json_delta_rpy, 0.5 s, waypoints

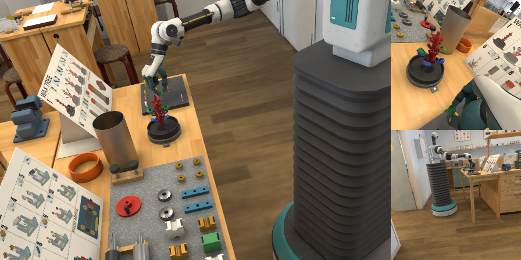R 433 -524 941, -6 15 -99, 98 18 -4, 6, tips 15 32 124, 15 62 125, 6 44 68, -10 41 61, -21 40 55. Base. Camera 870 633 1657, -34 -72 -60, -83 53 -16

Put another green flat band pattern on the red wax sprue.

{"arm": {"position": {"x": 44.5, "y": 59.7, "z": 33.1}, "rotation": {"roll": 19.1, "pitch": 0.7, "yaw": -28.2}, "grip": 0.00, "thumb": {"thumb_x": 0.2, "thumb_y": 3.8, "thumb_z": -0.9}, "index": {"index_x": 0.8, "index_y": -3.2, "index_z": -0.8}, "middle": {"middle_x": -0.2, "middle_y": 0.0, "middle_z": -0.1}, "ring": {"ring_x": -0.1, "ring_y": 0.1, "ring_z": 0.0}, "little": {"little_x": 0.3, "little_y": -0.1, "little_z": 0.1}}}
